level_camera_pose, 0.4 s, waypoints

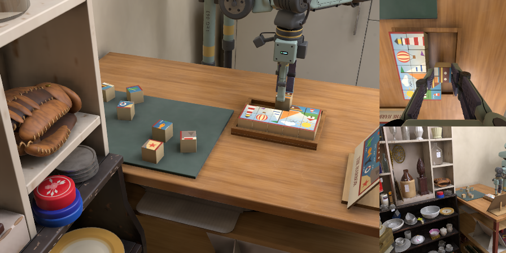R 237 575 1131, 0 100 0, 35 0 94, 37. Base. Camera 657, 0 52 86, 100 1 0
R559644533500600500535500594037 B500500500

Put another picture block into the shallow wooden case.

R560649532500600499535501594032
